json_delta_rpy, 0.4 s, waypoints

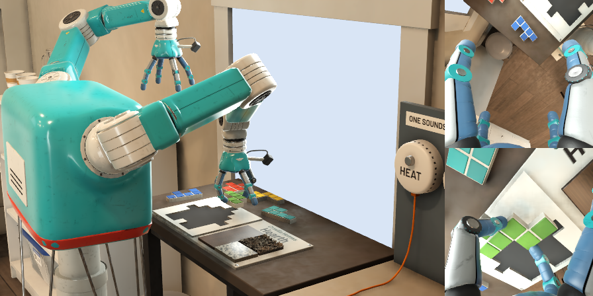R 430 25 66, 0 0 -100, -100 -4 0, 44, tips 0 -28 122, 98 0 107, 0 29 122, -98 0 107. L 368 306 327, 0 0 -100, 0 -100 0, 126, tips 0 73 123, 73 0 123, 0 -73 123, -73 0 123. Base. Camera -405 -1605 699, 43 87 -26, 89 -45 -2

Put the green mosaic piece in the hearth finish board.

{"right": {"position": {"x": -21.5, "y": 26.7, "z": -12.7}, "rotation": {"roll": 0.1, "pitch": 0.0, "yaw": 0.6}, "grip": 0.24, "thumb": {"thumb_x": 0.0, "thumb_y": 23.6, "thumb_z": -11.9}, "index": {"index_x": 0.1, "index_y": 0.0, "index_z": -0.2}, "middle": {"middle_x": 0.0, "middle_y": -34.4, "middle_z": -19.1}, "ring": {"ring_x": -0.1, "ring_y": 0.0, "ring_z": -0.2}}, "left": {"position": {"x": 0.1, "y": -0.1, "z": 0.0}, "rotation": {"roll": 0.0, "pitch": -0.1, "yaw": 0.0}}}
